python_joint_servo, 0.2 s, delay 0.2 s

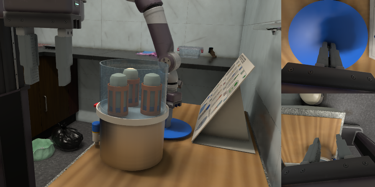R joints 31 27 37 90 0 26 -136, 390 -388 293, 0 0 -100, -97 -25 0, 41. L joints -10 82 29 46 -1 23 -108, 488 114 37, 0 0 -100, 88 -48 0, 8. Torso joints 932. Base. Camera 636 -704 375, -28 92 -27, 95 30 4
right.servo_j([0.543, 0.475, 0.641, 1.567, -0.001, 0.451, -2.367])
right.gripper.move(0.041)
left.servo_j([-0.173, 1.438, 0.500, 0.796, -0.012, 0.403, -1.885])
left.gripper.move(0.008)
torso.move(0.932)
base.move(0.000, 0.000, 0.000)

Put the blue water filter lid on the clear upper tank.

left.servo_j([-0.174, 1.405, 0.514, 0.821, -0.012, 0.397, -1.884])
left.gripper.move(0.000)
